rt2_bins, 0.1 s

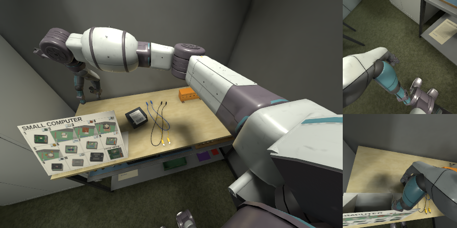R 747 87 1106, -26 34 -90, 69 -59 -42, 50, tips 22 11 153, 21 107 155, 8 55 93. L 138 238 651, -18 -44 -88, -40 -79 47, 119, tips 21 14 152, 30 -130 154, 6 -130 154. Base. Head -31 49. Camera 149 -39 1496, 56 -33 -75, -51 -86 0

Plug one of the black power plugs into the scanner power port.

0 134 112 122 128 125 114 177 129 131 123 129 125 123 128 128 128 128 128 128 128 128 128 0 128 128 128 128 128 128 128 128 128 128 128 128 128 128
